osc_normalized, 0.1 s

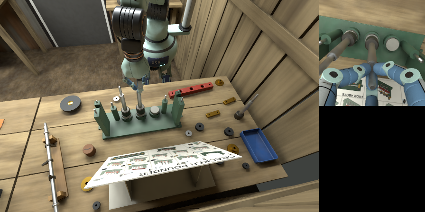R 467 -165 227, 0 0 -100, 33 94 0, 4, tips 0 -10 146, 9 5 146, -9 5 146. Base. Camera 872 -172 685, -55 13 -82, 18 98 4

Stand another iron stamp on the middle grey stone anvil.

[0.001, 0.000, -0.011, 0.000, 0.000, 0.000, 1.00, 0.000, 0.000, 0.000, 0.000, 0.000, 0.000, 0.000, 0.000, 0.000, 0.000, 0.000, 0.000]
